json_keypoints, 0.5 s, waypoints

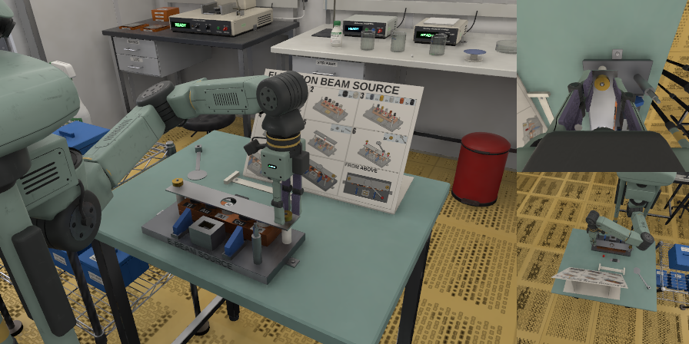R 530 -285 100, 0 0 -100, -100 1 0, 34. Base. Camera -97 -651 595, 72 49 -49, 54 -84 -5
{"arm": {"points": [530.5, -284.6, 220.1, 557.3, -285.4, 100.0, 503.1, -285.0, 100.1]}, "base": [0.0, 0.0, 0.000]}

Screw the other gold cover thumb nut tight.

{"arm": {"points": [530.3, -285.4, 219.7, 546.8, -266.1, 99.6, 514.3, -305.6, 99.7]}, "base": [-0.2, -0.4, 0.000]}
